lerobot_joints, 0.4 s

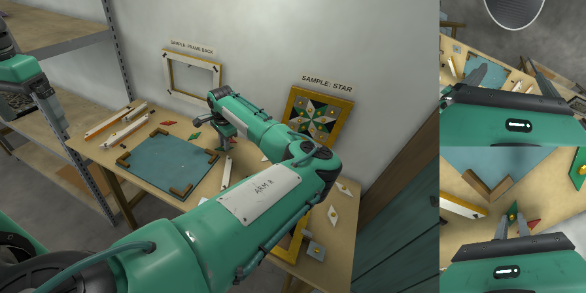R joints 75 39 -85 79 72 -83 88, 697 -284 761, 8 -9 -99, 73 68 0, 22. L joints 112 27 -80 126 -63 94 -78, 356 49 1059, 0 0 -100, 0 100 0, 110. Torso joints 536. Camera 83 -368 1325, 72 12 -68, 20 -98 4
{"right_j1.pos": 75.1, "right_j2.pos": 39.1, "right_j3.pos": -84.7, "right_j4.pos": 79.2, "right_j5.pos": 72.4, "right_j6.pos": -83.4, "right_j7.pos": 87.7, "right_grip.pos": 20, "left_j1.pos": 112.0, "left_j2.pos": 27.0, "left_j3.pos": -80.4, "left_j4.pos": 126.0, "left_j5.pos": -62.6, "left_j6.pos": 93.8, "left_j7.pos": -78.5, "left_grip.pos": 100, "t1.pos": 535.7}

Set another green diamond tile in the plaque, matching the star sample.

{"right_j1.pos": 75.0, "right_j2.pos": 39.1, "right_j3.pos": -84.7, "right_j4.pos": 79.1, "right_j5.pos": 72.5, "right_j6.pos": -83.4, "right_j7.pos": 87.6, "right_grip.pos": 0, "left_j1.pos": 112.0, "left_j2.pos": 27.0, "left_j3.pos": -80.4, "left_j4.pos": 126.0, "left_j5.pos": -62.7, "left_j6.pos": 93.8, "left_j7.pos": -78.5, "left_grip.pos": 100, "t1.pos": 535.7}
